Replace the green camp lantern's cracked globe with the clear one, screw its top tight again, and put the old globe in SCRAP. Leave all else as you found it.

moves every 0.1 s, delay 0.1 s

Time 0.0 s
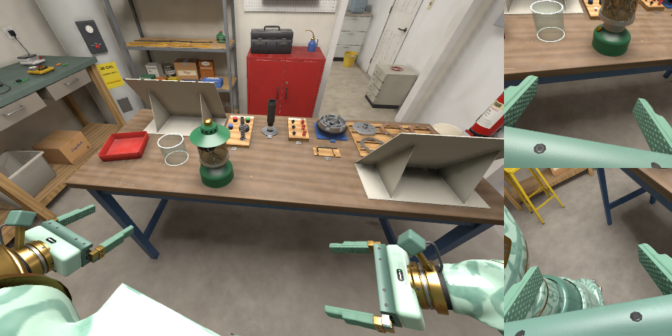C544 R536602282421556526535506594110e614590206 L415603314531544584591513460110e424596203 E521545

hold
B501502501
B502508502
B504516503
B507524505
B509532508
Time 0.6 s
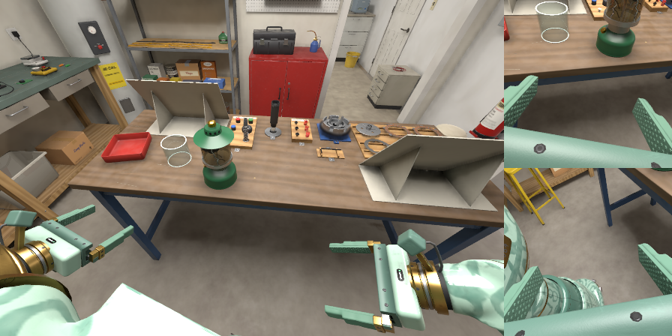C544 R536602282421556526535506594110e613590207 L415602314531544584591513460110e424596203 E521545

B510539509
B512545510
B514550512
B515555513
B516560514
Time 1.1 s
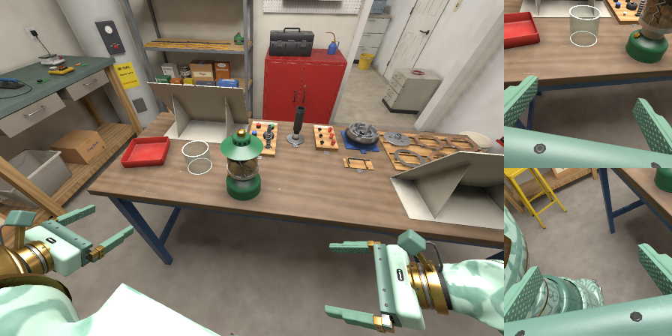C544 R536602282421556526535506594110e613590206 L415602314531544584591513460110e424596203 E521545

B516562514
L499500500 B516563515
B517563515
B517563515
B516561514
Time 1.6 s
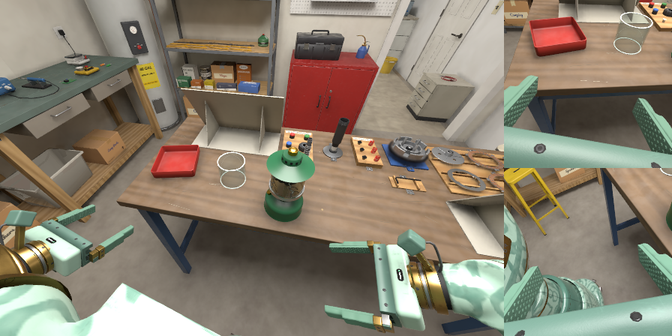C544 R536602282421556526535506594110e614590206 L415603314531544584591513460110e424596203 E521545

B515558513
B514554512
B514550512
B512543510
B510537509
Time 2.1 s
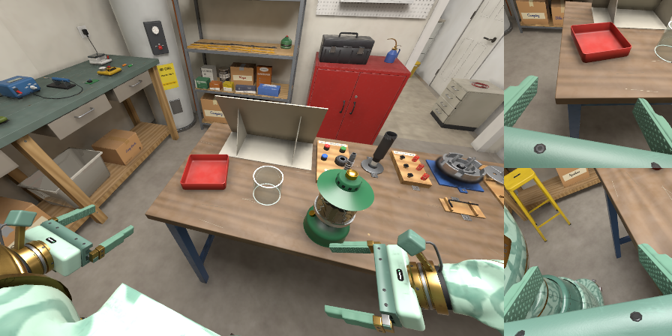C544 R536602282421556526535506594110e614590206 L415603314531544584591513460110e425596202 E521545

B508530507
B506522505
B504514503
B502506501
hold
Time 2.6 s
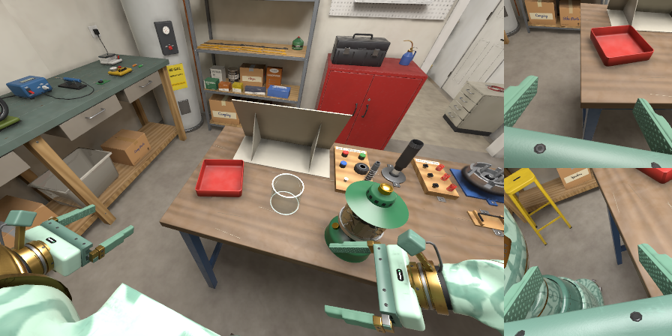C544 R536602282421556526535506594110e614590206 L415603314531544584591513460110e425596203 E521545

hold
hold
hold
hold
hold
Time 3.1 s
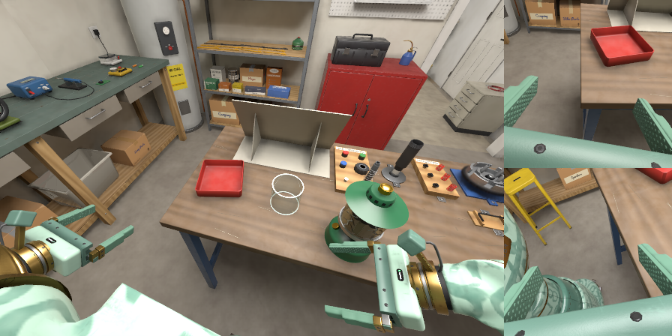C544 R536602282421556526535506594110e614590206 L415603314531544584591513460110e424596203 E521545

R502497503497505500500 L506500502499501498500
R503493507493511500495 L513502506498503495500
R506488514488520501500 L525503511496505491500
R509483519483528503494 L537504515493508487500
R512480522479534505500 L546502516491510485500
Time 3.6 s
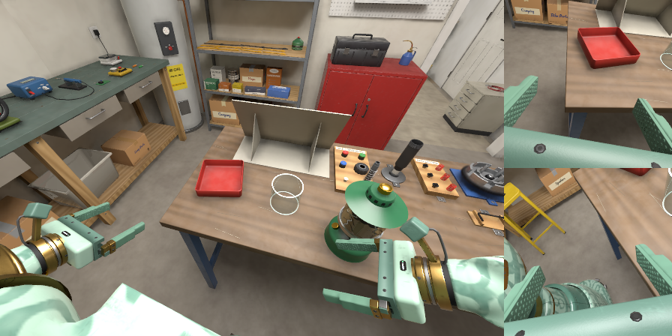C544 R539597287429560537559522577100e613591209 L426604319543544579588498453110e421599208 E521545

R513478524478538508496e492507522 L551501516489511484500
R515478524478540510500e490508526 L553499514488512485500
R515478524478541513495 L554497511487512487500e489516540
R515478523479541515500 L554494508486512489500e491514543
R515480522479541516495e498491534 L554492506485512491500e491512546
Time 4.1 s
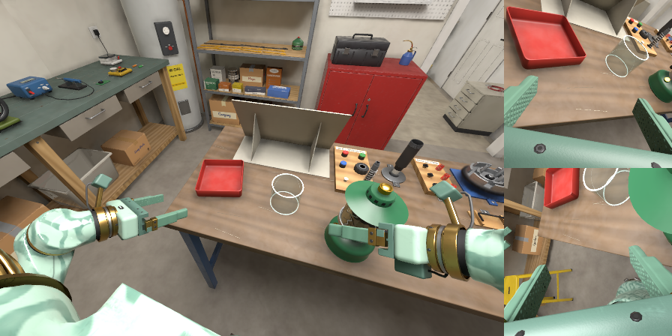C544 R547586300451567556582558503091e608594224 L455603325569545556572464440110e414607228 E521545

R515482521480540517500e511477532 L554491502485512493500e493510550
R515482520481540517496e519466530 L554490500484512495500e496509554
R516483519481540518500e519460527 L553488497484512498500e500505557
R516485518481541519495e517458524 L552486494485511501500e504502560
R515487517482541519500e514458522 L550486491485510504500e509498563
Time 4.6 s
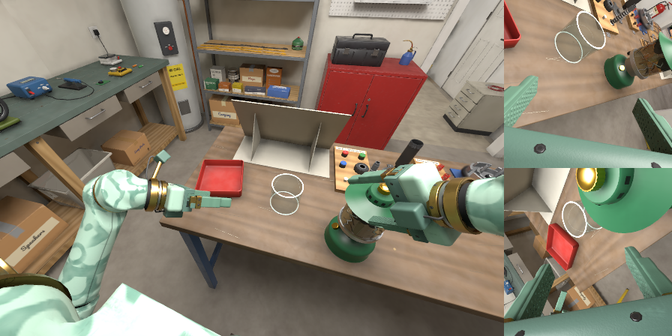C544 R555577311471576559533565432077e616576240 L484597325581552526556442440110e413611258 E521545

R514488516483541518496e511457521 L549485489486510507500e508491568
R514490515483541517500e506460520 L548484488489508510500e506479575
R514491514482542517495e501466520 L547483487492506513500e509469580
R513492512482542516500e497470519 L545482488497504516500e519459581
R513493511483541514496e493476520 L543481489503504517500e530449577
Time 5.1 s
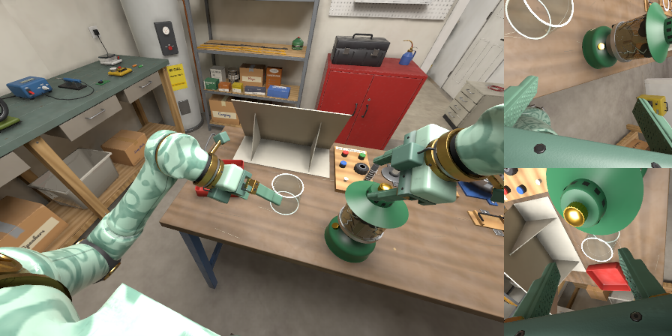C544 R563571319488588547451536420068e619556251 L510589318570571505561445443110e420598299 E521545

R513493510483542512500 L543479491511505517500e540440570
R512494509482543511495 L542478494518506516500e547432560
R511495508481543509500 L540476498524510514500e547427547
R510495507481543507497 L536477500526513512500e542428533
R508495506482539504500e486475518 L525482501521511508500e529444518
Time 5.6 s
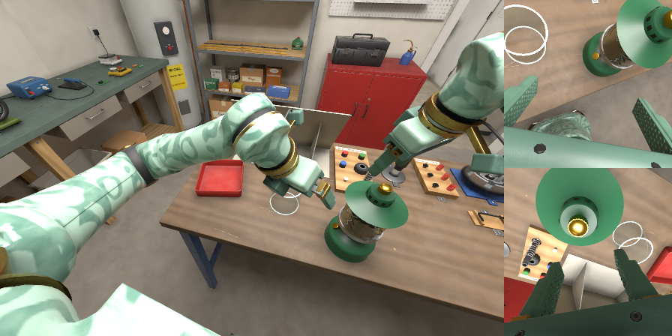C544 R569568325498599516401500485056e611546262 L533578316548583528560491421110e443562328 E521545

R507495505484534501500e487475515 L514489500514508504500e516464508
R504495503489525500500 L506494500507505502500e507484503
R502497501493515500500 Le502495501
R502499500496507500500
hold
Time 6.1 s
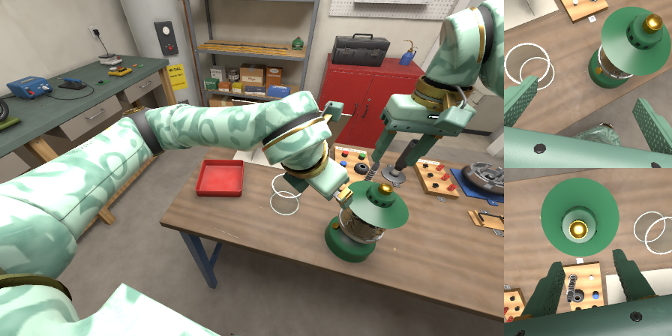C544 R572567326500600500402500519056e606538268 L535576316547582533556501417110e448552330 E521545

hold
hold
hold
R500500495
R501502490
R502506485
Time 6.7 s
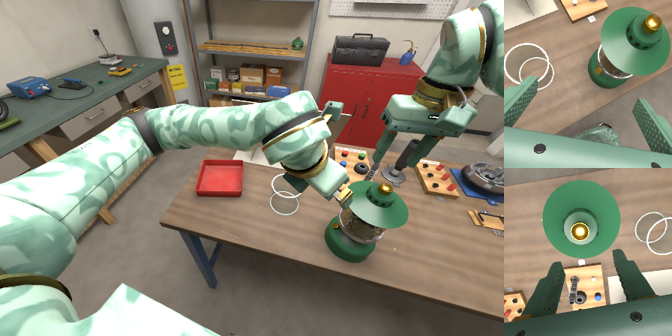C544 R572568324500600500402500519056e608539266 L535576316547582532556500417110e448552330 E521545

R502512483
R501519488
R500524494500500500492
R499523498
R500519500500500499496
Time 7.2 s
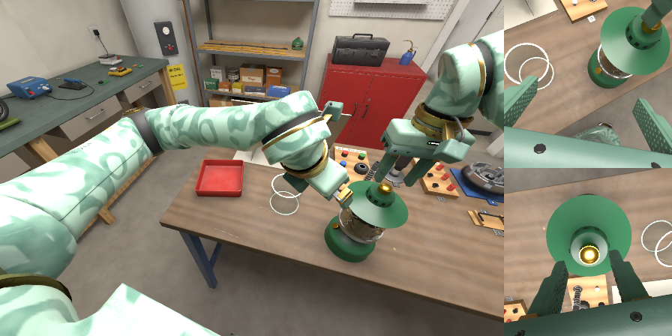C544 R573578319500600500402500519048e611548262 L535576316547582532556500417110e448552330 E521545

R500514500
R500511499500500500500
R499506499
R500503499
hold
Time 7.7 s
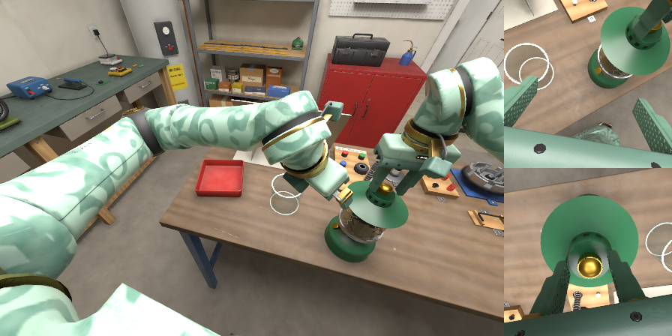C544 R573583319500600500402500519044e610553262 L535576316547582532556500417110e448552330 E521545

hold
R499499500500500500470
hold
R500500500
hold
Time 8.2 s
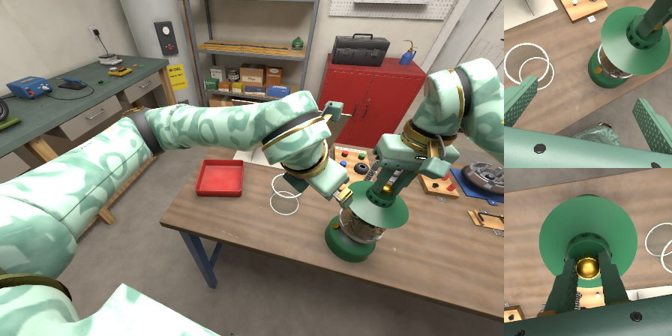C544 R572583319500600500402500519025e610553262 L535576316547582532556500417110e448552330 E521545

hold
hold
R501501499500494500500
R501502499500486500500
R501502499500469500500
R501501499500453500500e507483496
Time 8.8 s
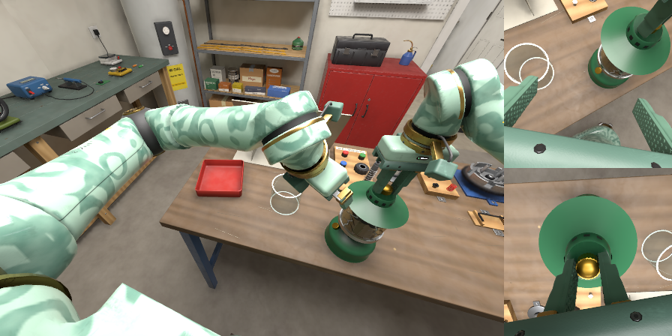C544 R572583319500600500400500495025e611551262 L535576316547582532556500417110e448552330 E521545

R501501500500446500500
R501501500500445500500
R501501500500445500500
R501501500500445500500
R501500499500445500500
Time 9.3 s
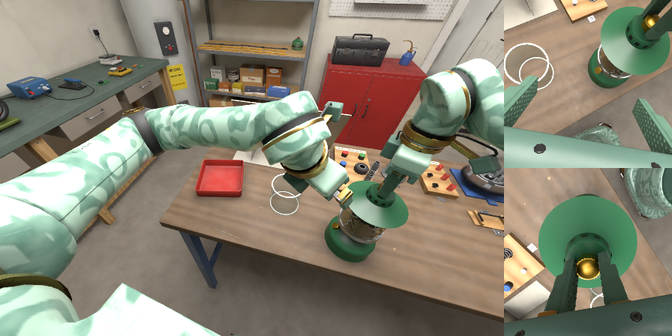C544 R572583320500600500452500412024e613542261 L535576316547582532556500417110e448552330 E521545

R501500499500445500500
R501500499500445500500
R501500499500444501500
R501500499500445501500
R501500499500446500500
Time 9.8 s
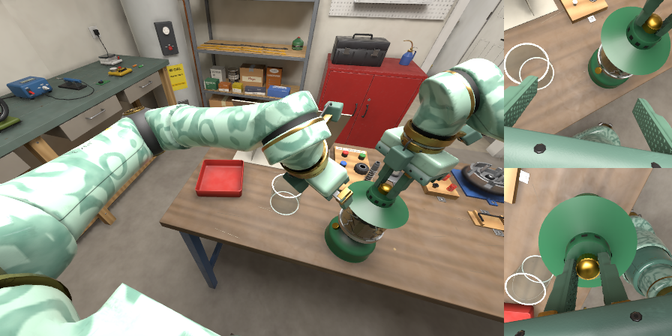C544 R573583319500600500551500414024e614536260 L535576316547582532556500417110e448552330 E521545

R501500499500445500500
R501500499500445500500
R501499499500445500500
R501499499500446501500
R501499499500446501500
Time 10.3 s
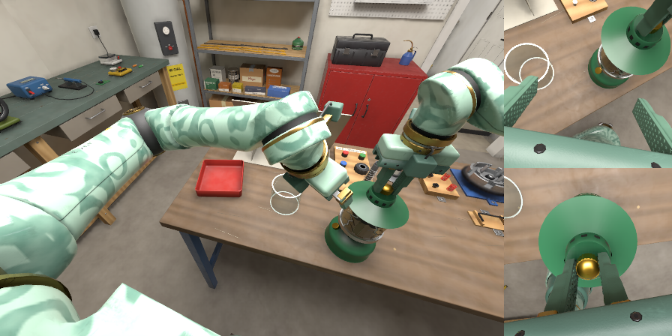C544 R573583319500600500600500500024e614530260 L535576316547582532556500417110e448552330 E521545

R501499499500445500500
R500499499500445500500
R501499499500445500500
R501499499500445501500
R501499499500445501500
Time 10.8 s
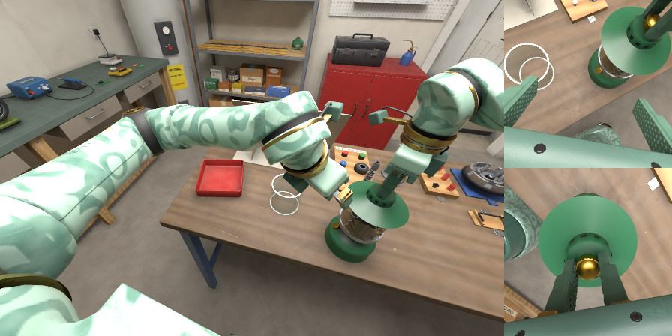C544 R572583319500600500551500586024e613525259 L535576316547582532556500417110e448552330 E521545

R501499500500445500500
R501499500500445500500
R501498500500446500500
R501498500500445500500
R501498500500445500500
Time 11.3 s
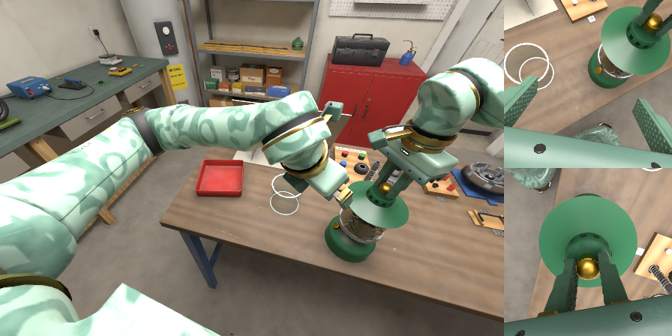C544 R572583319500600500451500587024e612521259 L535576316547582532556500417110e448552330 E521545

R501498500500449500500
R501498500500468500500
R501498500500489500500
hold
hold
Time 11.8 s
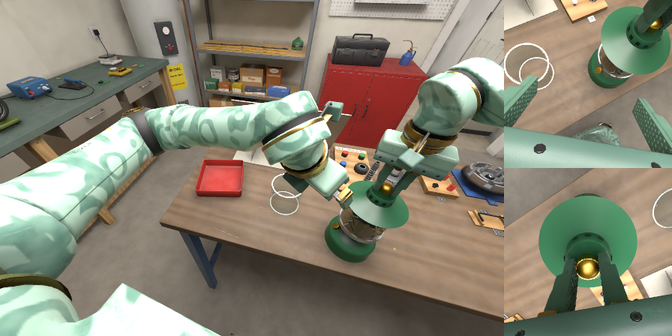C544 R572583319500600500416500554024e612520259 L535576316547582532556500417110e448552330 E521545

R500498500500500500512
hold
hold
hold
R500500499500504500500
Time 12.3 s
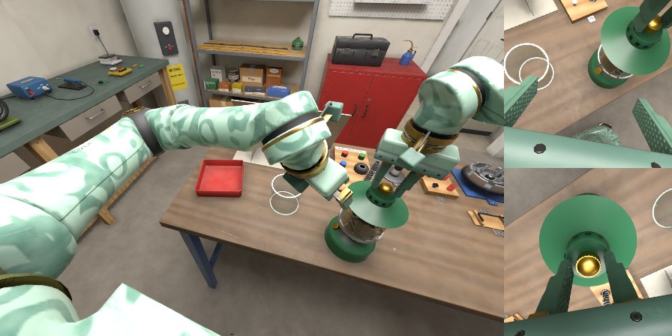C544 R573583319500600500416500554036e612520259 L535576316547582532556500417110e448552330 E521545

R500500499500523500500e502506500
R500500500500544500500
R500500500500554500500
R500500499500555500500
R500499499500554500500
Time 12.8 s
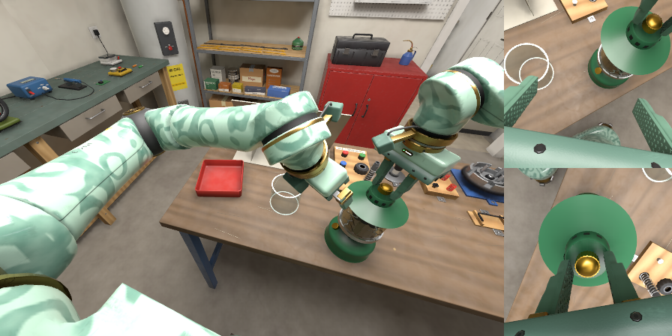C544 R573583319500600500486500599036e613523259 L535576316547582532556500417110e448552330 E521545

R500500499500555500500
R499500500500555500500
R499500500500555500500
R499499499500554500500
R500499499499554500500
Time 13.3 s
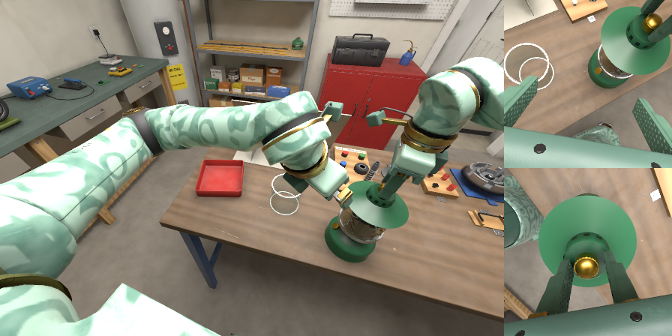C544 R573583319500600500572500569036e613526259 L535576316547582532556500417110e448552330 E521545

R500500500500554500500
R500500499500555499500
R500499499500554499500e501512501
R499500499500555500500
R500500500500555500500
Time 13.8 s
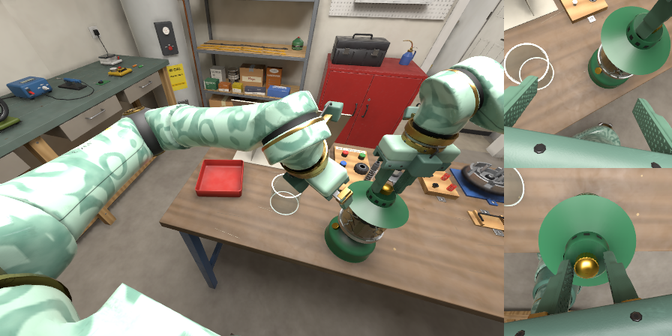C544 R572583319500600500593500463036e614532260 L535576316547582532556500417110e448552330 E521545

R500499500500555500500
R499500499500555500500
R500500499499555500500
R500500500499554500500
R500500500500554499500
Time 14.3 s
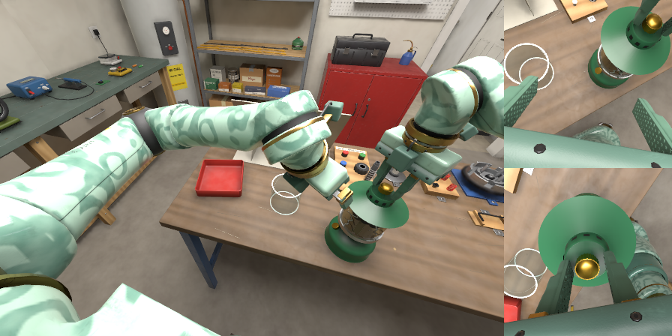C544 R573583319500600500526500403036e614537260 L535576316547582532556500417110e448552330 E521545

R499500499500555499500
R499500499500555500500
R500500499500555500500
R500500500499555500500
R500500500499555500500
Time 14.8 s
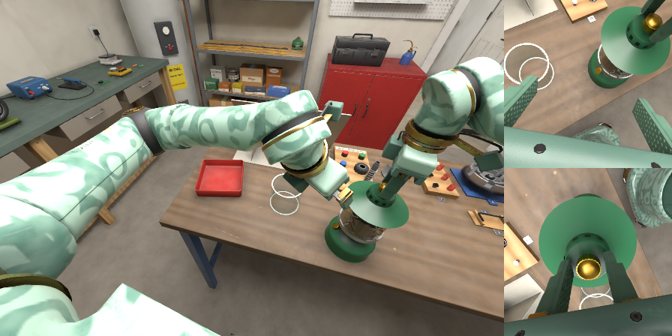C544 R573583319500600500429500429036e613543261 L535576316547582532556500417110e448552330 E521545

R500500500500550499500
R500500499500531499500
R499499499500511500500
hold
R500500500500499500478
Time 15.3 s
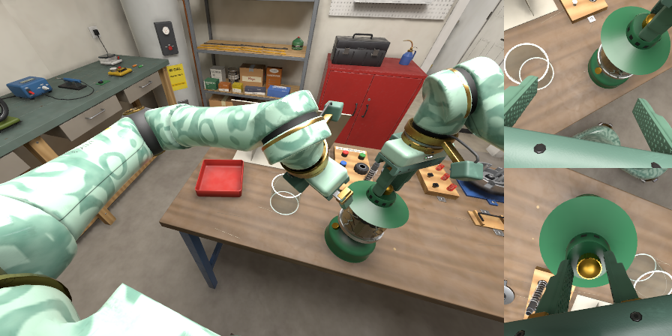C544 R572583319500600500404500471031e612546261 L535576316547582532556500417110e448552330 E521545

hold
hold
hold
R501499500500496500500
R501499500500477500500
R501499500500457500500
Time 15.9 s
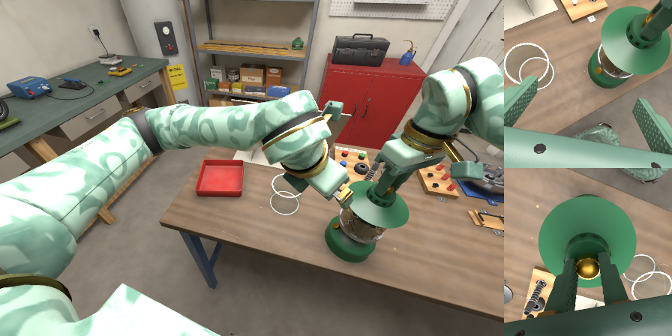C544 R572583319500600500407500464025e613545261 L535576316547582532556500417110e448552330 E521545

R501499500500446500500e502491498
R501499500500445500500
R501499500500445501500
R501499500500446501500
R501499500500446500500
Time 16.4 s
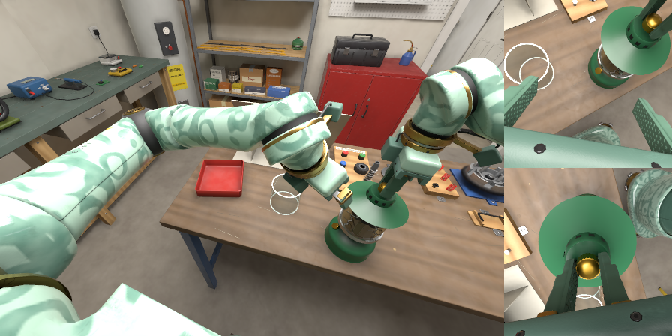C544 R573583319500600500480500402025e614539261 L535576316547582532556500417110e448552330 E521545

R501499500500445500500
R501499500500445500500
R501499499501445500500
R501499499501445500500
R500499500500445500500
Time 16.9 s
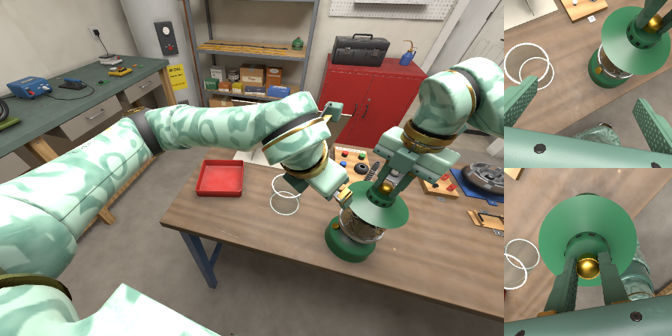C544 R573583319500600500574500433025e614533260 L535576316547582532556500417110e448552330 E521545

R500499500500445500500
R501499499500445500500
R501499499500445500500
R501499499500445501500
R501499499500445501500
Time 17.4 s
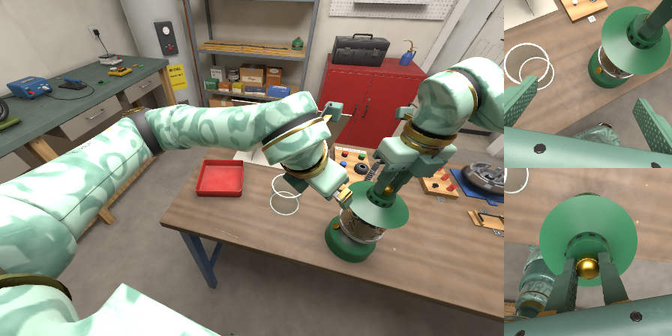C544 R573583319500600500591500540025e613527259 L535576316547582532556500417110e448552330 E521545

R501499499500446500500
R500499500500445500500
R500499500500445500500
R501499499500445501500
R501499500500445501500
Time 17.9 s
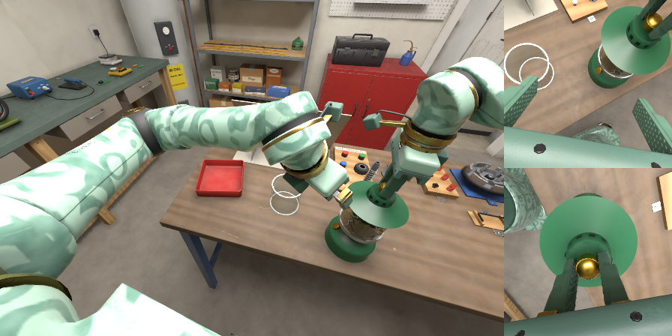C544 R572583319500600500522500598025e613523259 L535576316547582532556500417110e448552330 E521545

R501499500500446500500
R501499500500445500500e499497500
R501499500500445500500
R501499500500449500500
R501499500501469500500
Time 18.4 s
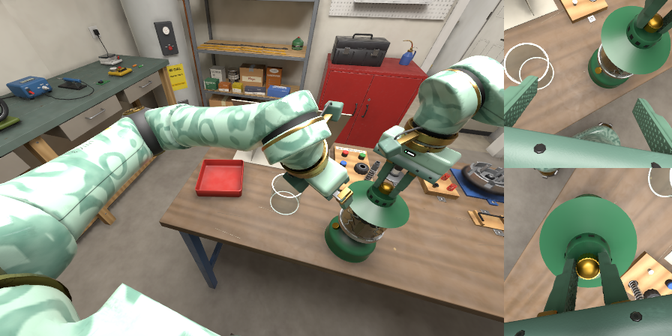C544 R572583319500600500427500569025e612520259 L535576316547582532556500417110e448552330 E521545

R501499500501489500500
hold
hold
R501499501500501500511
hold
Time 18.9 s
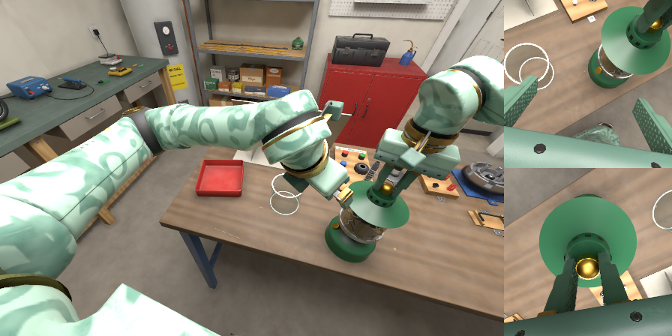C544 R572583319500600500416500554025e612520259 L535576316547582532556500417110e448552330 E521545

R501499500
R500499499
R499499499500504500500
R499499499500523500500
R500500500500544500500
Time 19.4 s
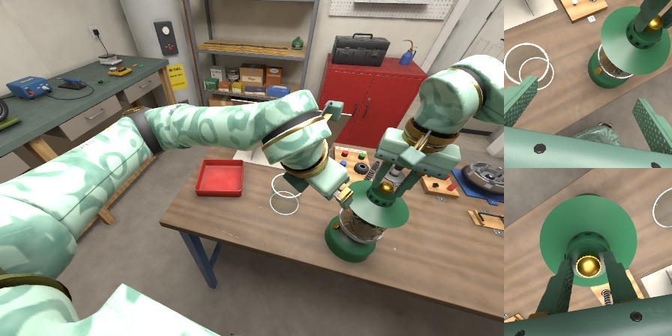C544 R573582319500600500425500566036e612520259 L535576316547582532556500417110e448552330 E521545

R500500500500554500500
R500500499500555499500
R500499499500554499500
R500499500500554500500
R500500500500555500500
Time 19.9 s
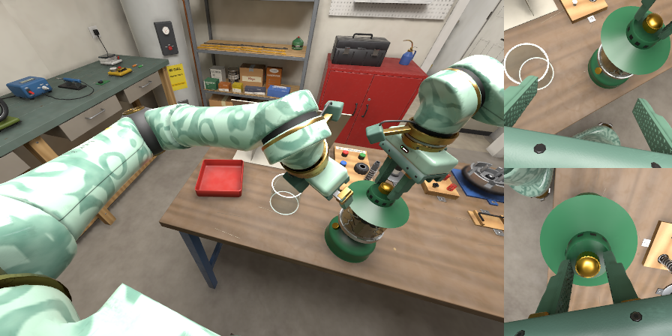C544 R573582319500600500507500600036e613523259 L535576316547582532556500417110e448552330 E521545

R500500499500555500500
R499500499500555500500
R499500499500555500500
R500500500500555499500
R500499500500554499500
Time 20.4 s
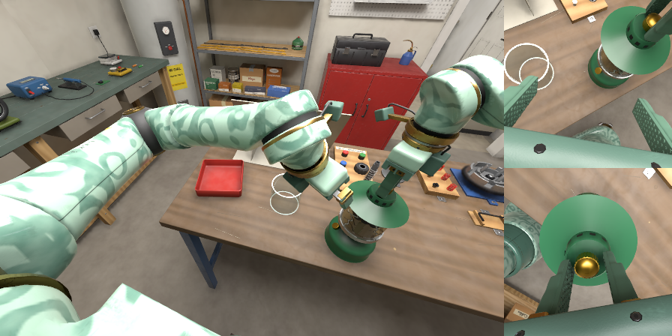C544 R573582319500600500590500544036e613527259 L535576316547582532556500417110e448552330 E521545

R499500499500555500500e501511501
R500500499500554500500
R500500499500554500500 L500500499
R500500500500554499500
R500499500500555499500
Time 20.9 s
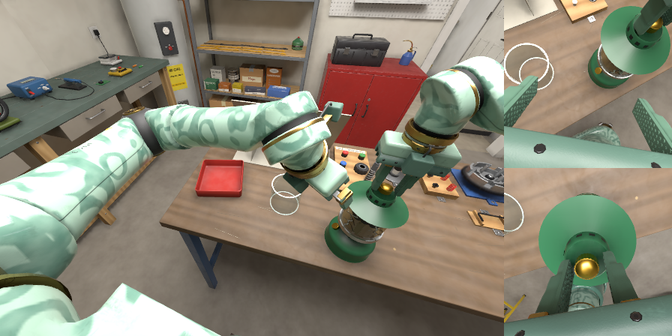C544 R573583319500600500583500445036e614533260 L535576316547582532556500417110e448552330 E521545

R499500499500555500500
R499500499500554500500
R500500499499554500500
R500499500499555500500e499514501
R500500500500555499500
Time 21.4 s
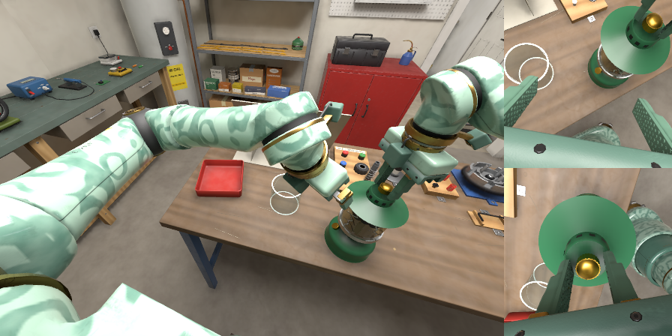C544 R573583319500600500495500400036e614539260 L535576316547582532556500417110e448552330 E521545

R499500499500554499500
R499500499500555500500
R500500500500554500500
R500500500500550500500
R500500499500532500500
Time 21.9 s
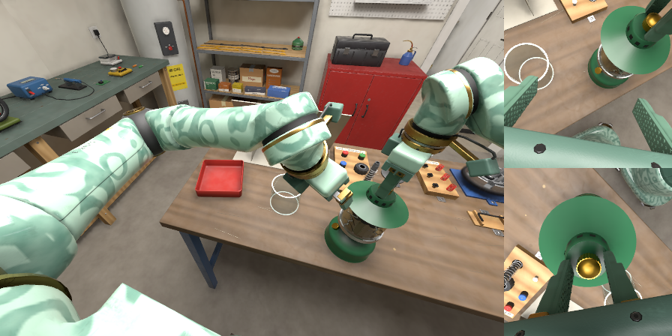C544 R573583320500600500412500453036e613545261 L535576316547582532556500417110e448552330 E521545

R500499499
hold
R500499500500500500478
hold
hold
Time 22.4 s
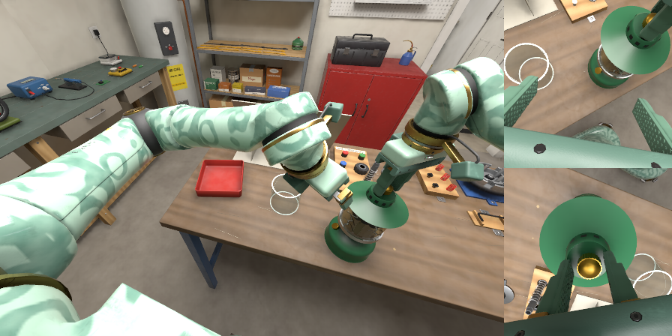C544 R573583319500600500404500471025e613546261 L535576316547582532556500417110e448552330 E521545

hold
R501500500500496500500
R501500500500477500500
R501500500500456500500
R501500500500446500500
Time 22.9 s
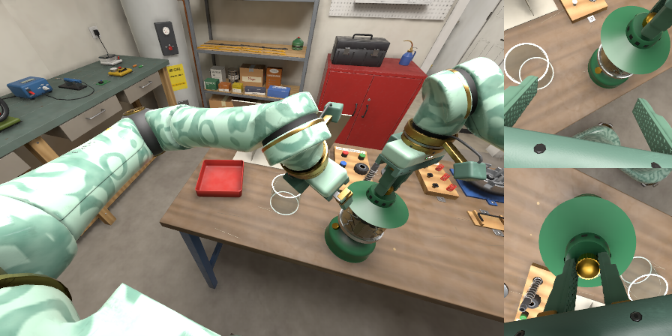C544 R573583319500600500419500441025e613543261 L535576316547582532556500417110e448552330 E521545

R500500500500444500500
R500500500500445500500
R500500500500445500500
R500499500500445500500
R500499500500444500500
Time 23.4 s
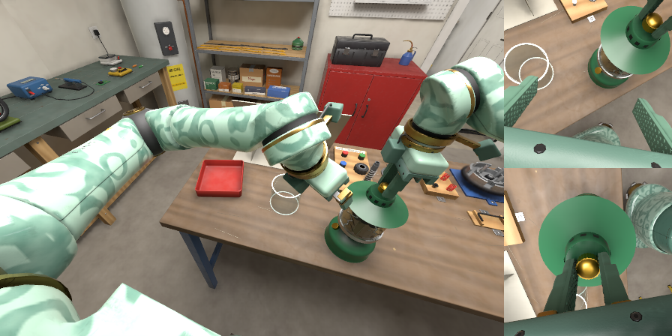C544 R573583320500600500500500400025e614536260 L535576316547582532556500417110e448552330 E521545

R500499500500445500500e501492498
R500499499500445500500
R500499499500446500500
R500499499500445501500
R500499499500446501500
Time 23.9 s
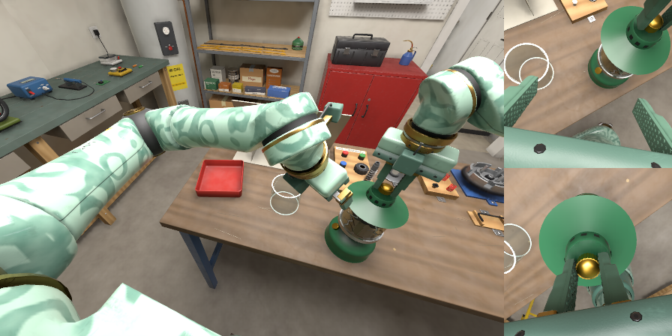C544 R573583319500600500587500450025e614531260 L535577316547582532556500417110e448553330 E521545

R500499499500445500500
R501499499500445500500
R501499499500445501500
R501499499500445501500
R501499499500445500500
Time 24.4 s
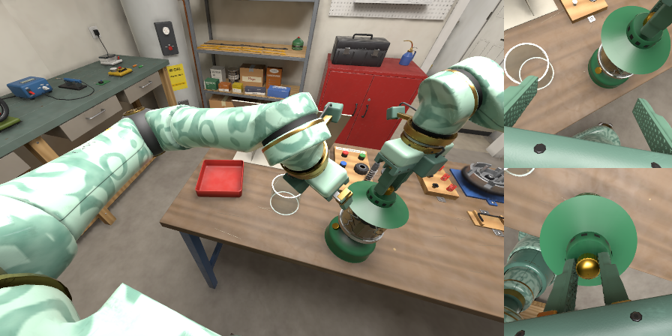C544 R573583319500600500587500550025e613526259 L535577316547582532556500417110e448553330 E521545

R501499499500446500500
R501499500500446500500
R501499500500445501500
R501499500500445501500
R501499500500446500500
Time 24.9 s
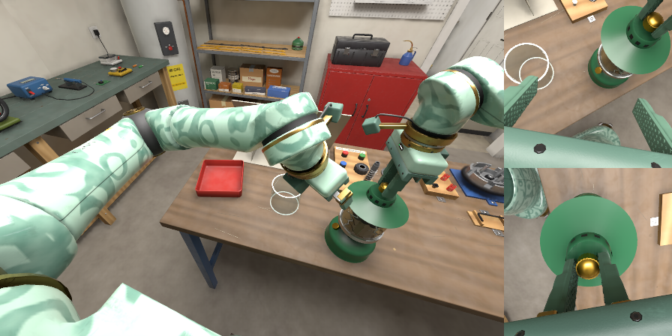C544 R572583319500600500491500600025e613522259 L535576316547582532556500417110e448553330 E521545

R501499500500446500500
R501499500500445500500
R501499500500449500500
R501499500500468500500
R501499500500489500500
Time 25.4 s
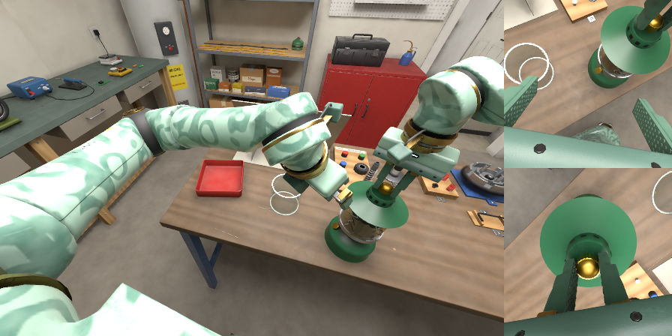C544 R572583319500600500418500558025e612519259 L535576316547582532556500417110e448553330 E521545

hold
hold
R501499501501501500511
hold
hold
hold
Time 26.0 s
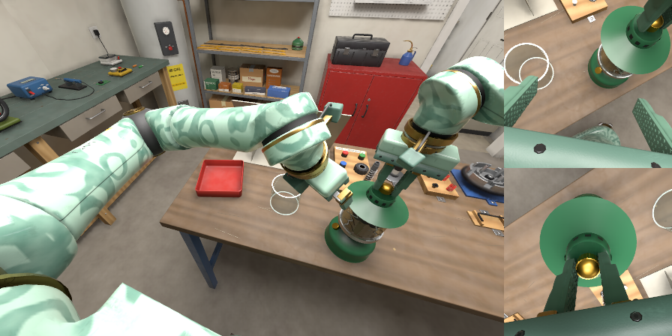C544 R573583319500600500416500554025e612519259 L535576316547582532556500417110e448553330 E521545

hold
hold
hold
R500499499500500500500
R499499499500504500500
R499500500500523500500
